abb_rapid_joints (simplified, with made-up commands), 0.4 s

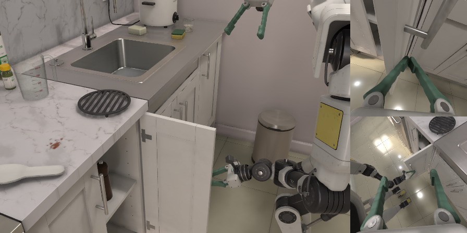R joints 169 42 -105 144 -36 7 -36, 402 -45 1144, 22 63 -74, 89 -44 -11, 124. L joints 29 17 -68 84 62 -20 -151, 476 153 587, 90 5 -44, 9 -99 8, 0. Torso joints 378. Camera 271 1118 1476, 27 -81 -51, -95 -32 1
T_ROB_R: MoveAbsJ [169.5,42.2,-105.1,143.9,-36.5,6.9,-35.8], v10, fine, tool0;
T_ROB_R: g_MoveTo 124.0;
T_ROB_L: MoveAbsJ [29.0,16.7,-68.3,84.4,62.1,-20.0,-151.3], v10, fine, tool0;
T_ROB_L: g_MoveTo 0.0;
Set_torso [377.8];

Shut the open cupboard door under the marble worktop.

T_ROB_L: MoveAbsJ [30.2,25.6,-66.2,88.5,57.7,-23.4,-145.9], v200, fine, tool0;
T_ROB_L: g_MoveTo 0.4;
